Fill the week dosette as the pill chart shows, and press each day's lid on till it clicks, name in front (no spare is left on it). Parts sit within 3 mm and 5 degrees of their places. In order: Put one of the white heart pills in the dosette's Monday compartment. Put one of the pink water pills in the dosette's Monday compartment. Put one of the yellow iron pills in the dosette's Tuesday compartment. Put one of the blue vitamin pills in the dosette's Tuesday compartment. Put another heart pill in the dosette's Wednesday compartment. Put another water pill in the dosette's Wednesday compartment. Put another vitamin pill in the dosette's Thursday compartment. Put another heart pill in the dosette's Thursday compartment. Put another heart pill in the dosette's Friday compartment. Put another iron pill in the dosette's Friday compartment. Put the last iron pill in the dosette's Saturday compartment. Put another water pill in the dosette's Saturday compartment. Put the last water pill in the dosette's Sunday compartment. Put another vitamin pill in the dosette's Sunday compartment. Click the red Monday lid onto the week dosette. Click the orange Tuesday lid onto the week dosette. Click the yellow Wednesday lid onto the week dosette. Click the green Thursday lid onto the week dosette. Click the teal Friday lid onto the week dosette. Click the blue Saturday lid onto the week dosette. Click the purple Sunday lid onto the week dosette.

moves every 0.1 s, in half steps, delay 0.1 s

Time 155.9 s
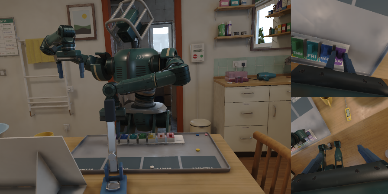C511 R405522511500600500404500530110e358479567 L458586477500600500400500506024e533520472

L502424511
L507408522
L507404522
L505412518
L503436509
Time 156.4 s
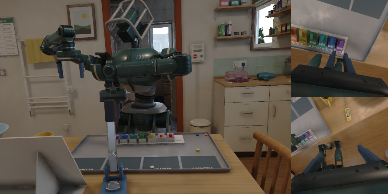C511 R405521511500600500404500530110e358479567 L460563482499600500400500506024e535508472

L501464503
L500484500
hold
hold
hold
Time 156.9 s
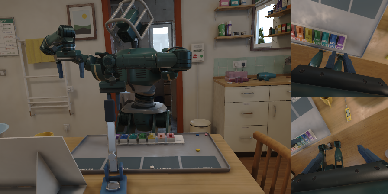C511 R405521511500600500404500530110e358479567 L460558482500600500400500506024e535506472

hold
hold
hold
hold
hold
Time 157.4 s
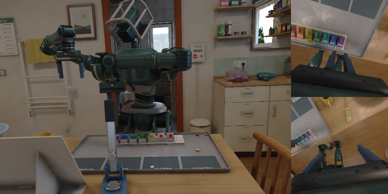C511 R405521511500600500404500530110e358479567 L460558482500600500400500506024e535506472

hold
hold
hold
hold
hold
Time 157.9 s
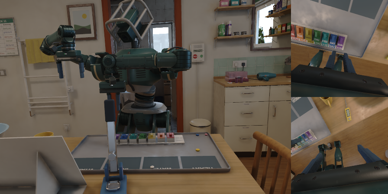C511 R405521511500600500404500530110e358479567 L460558482500600500400500506024e535506472

done
